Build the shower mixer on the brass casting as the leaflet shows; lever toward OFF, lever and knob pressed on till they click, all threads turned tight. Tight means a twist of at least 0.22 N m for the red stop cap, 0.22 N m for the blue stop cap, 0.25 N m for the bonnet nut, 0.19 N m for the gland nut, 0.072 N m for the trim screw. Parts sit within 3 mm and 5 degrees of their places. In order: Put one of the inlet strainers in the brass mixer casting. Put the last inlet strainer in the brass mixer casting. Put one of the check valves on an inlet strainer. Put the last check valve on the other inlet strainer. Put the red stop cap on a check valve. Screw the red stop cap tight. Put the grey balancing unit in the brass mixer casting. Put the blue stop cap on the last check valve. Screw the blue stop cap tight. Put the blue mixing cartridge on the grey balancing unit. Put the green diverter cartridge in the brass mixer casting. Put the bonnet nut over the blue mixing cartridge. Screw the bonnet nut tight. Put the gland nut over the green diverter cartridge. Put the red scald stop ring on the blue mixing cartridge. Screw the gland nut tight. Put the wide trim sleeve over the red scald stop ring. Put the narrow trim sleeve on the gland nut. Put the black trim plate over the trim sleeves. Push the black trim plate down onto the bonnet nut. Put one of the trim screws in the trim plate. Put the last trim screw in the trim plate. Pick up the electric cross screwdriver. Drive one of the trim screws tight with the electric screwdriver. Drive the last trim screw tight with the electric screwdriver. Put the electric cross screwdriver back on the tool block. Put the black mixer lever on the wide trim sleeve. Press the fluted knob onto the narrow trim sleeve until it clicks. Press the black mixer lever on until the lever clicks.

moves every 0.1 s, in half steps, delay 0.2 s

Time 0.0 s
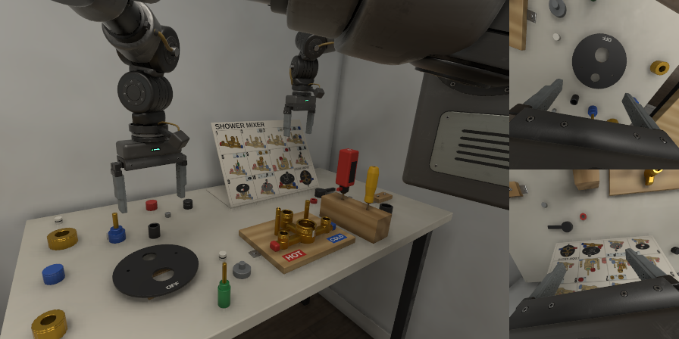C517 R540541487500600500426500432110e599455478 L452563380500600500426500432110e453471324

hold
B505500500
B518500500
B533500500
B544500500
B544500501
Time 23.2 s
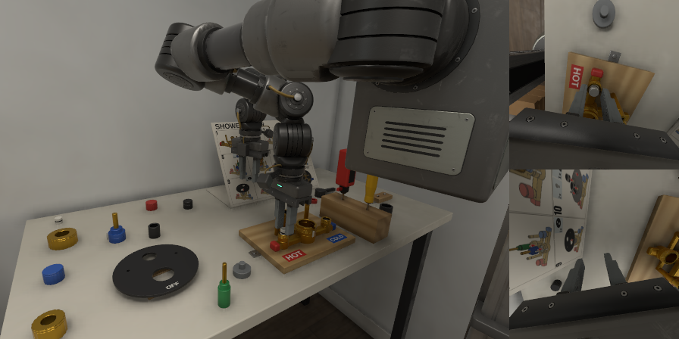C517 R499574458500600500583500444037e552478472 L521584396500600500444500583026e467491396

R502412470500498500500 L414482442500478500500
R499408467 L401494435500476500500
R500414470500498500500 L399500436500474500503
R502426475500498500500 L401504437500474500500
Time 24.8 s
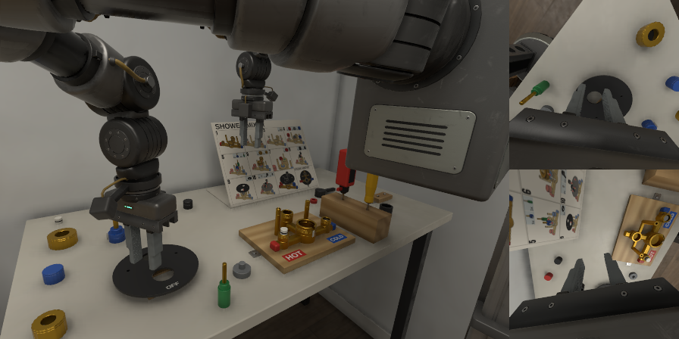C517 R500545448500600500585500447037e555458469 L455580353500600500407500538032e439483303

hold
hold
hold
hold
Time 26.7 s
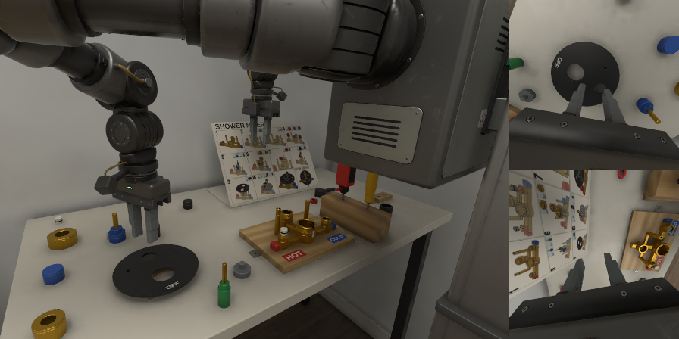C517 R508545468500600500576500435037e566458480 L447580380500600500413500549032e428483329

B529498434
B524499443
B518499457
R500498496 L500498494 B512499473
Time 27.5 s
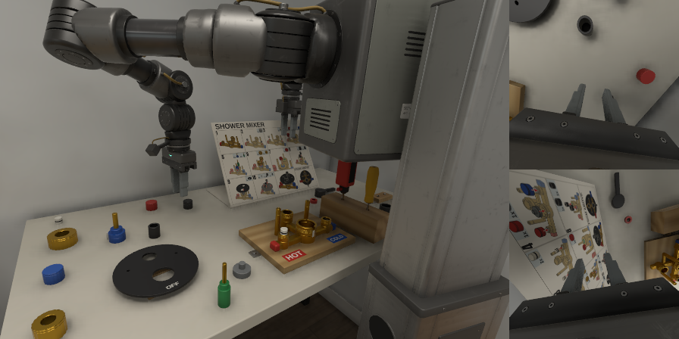C517 R534545502500600500554500416037e592458498 L450580436500600499430501572032e416483393

hold
L499500502
L479500498500496500500
L454502492500490500500
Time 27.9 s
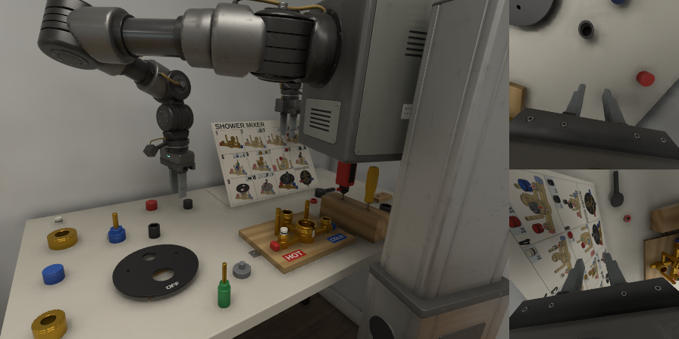C517 R533545501500600500554500416037e592458497 L449580434500600500430500572032e416483392

L425502488500484500500
L406504487500480500500
R500500500 L392504488500476500500
L389504486500476500500
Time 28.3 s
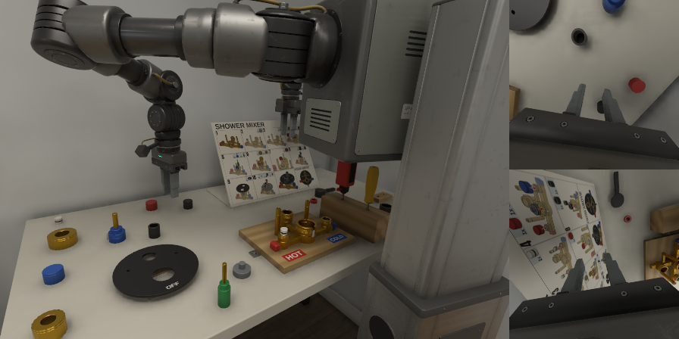C517 R533545501500600500554500416037e592458497 L442580433500600500426501568032e415484386

L385504485499474502500
L383506484499474502500
L382506486501474503500e499498491
R500500500 L383506484502476501500e498496499
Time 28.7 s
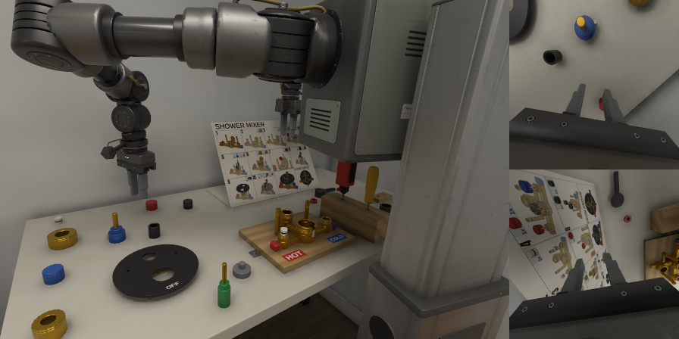C517 R533545501500600500554500416037e592458497 L420581430501600500416501554032e415486376

L385504485499476502500
L383504484499474502500
L384504486499474502500
L386508487499476502500
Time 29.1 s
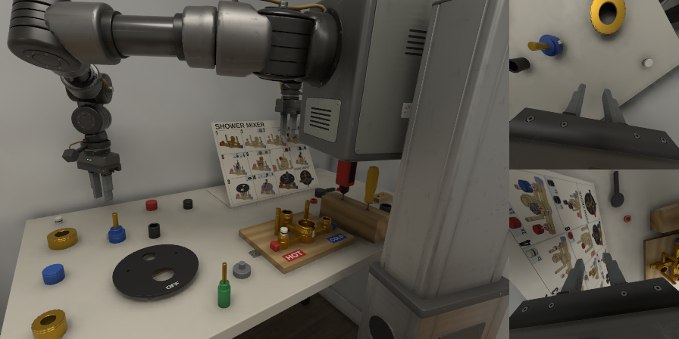C517 R533545501500600500554500416037e592458497 L396582427501600500408501539032e415486376

L402518492499480502500
L421528493499484502500
L451532497501490503500
L483530499
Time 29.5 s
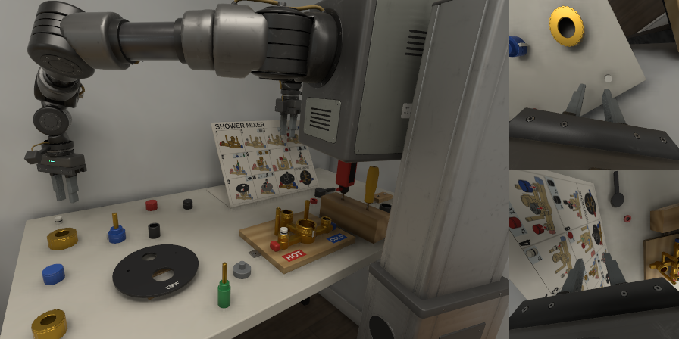C517 R533545501500600500554500416037e592458497 L374584424501600500403501523032e416488388

L500518500
L502506501500500500500
hold
L502500501
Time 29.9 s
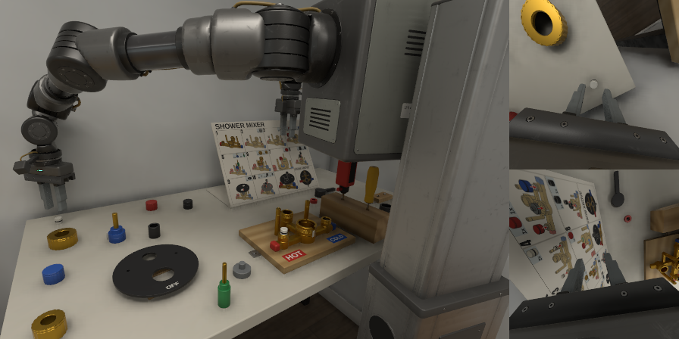C517 R533545502500600500554500416037e592458497 L368589424500600500402500519032e417493394

hold
hold
L500510500
L500522500
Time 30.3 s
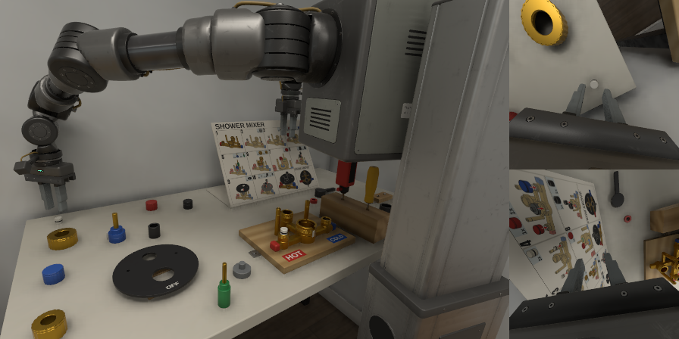C517 R533545502500600500554500416037e592458497 L368590424501600500402501519032e417494395

L502534501
L502536501
L500532500
L500520500
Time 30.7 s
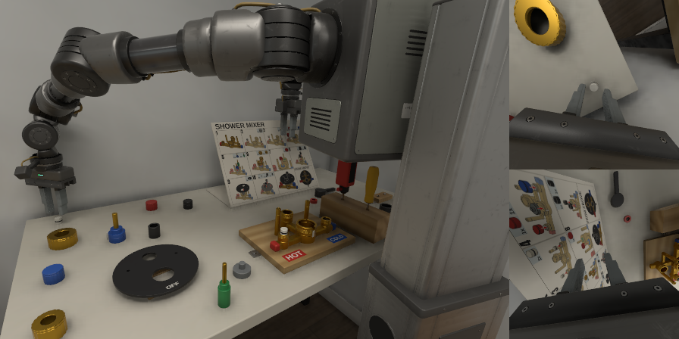C517 R533545501500600500554500416037e592458497 L368593424501600500402501519032e417496396

L500510500
hold
hold
L502498501500500500482
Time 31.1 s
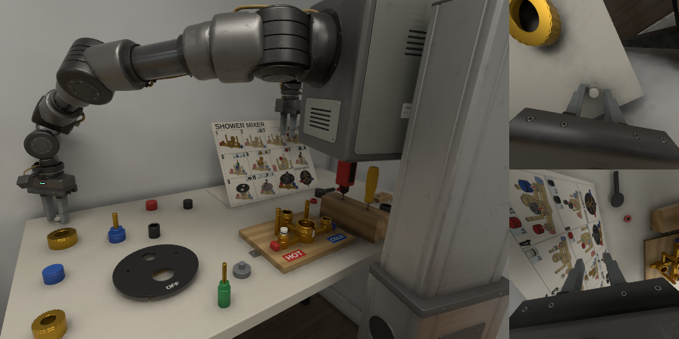C517 R533545501500600500554500416037e592458497 L368598424501600500402501519032e418500398

hold
hold
hold
hold
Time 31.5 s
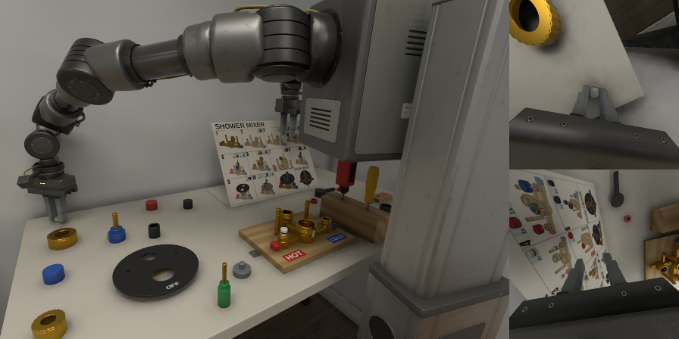C517 R533545501500600500554500416037e592458497 L368598424501600500402501519017e418500398

hold
L500500500500500500497
L500496500
L506482500500504500500
L516466502500510500500
L547460511500528500500
L583464519500550500500
